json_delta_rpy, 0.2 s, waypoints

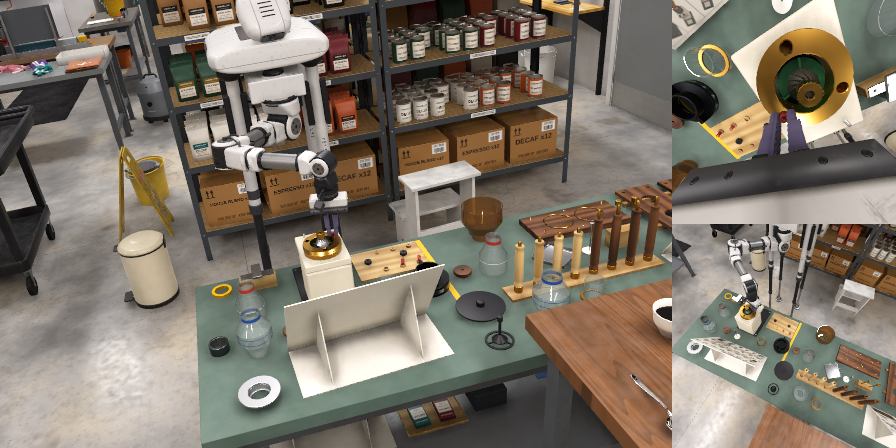R 771 42 224, -1 0 -100, -26 -96 1, 10. Base. Camera 2341 -200 1117, -87 14 -48, 22 97 -12

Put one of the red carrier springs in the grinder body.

{"arm": {"position": {"x": 0.0, "y": 0.1, "z": -1.3}, "grip": 0.23}}
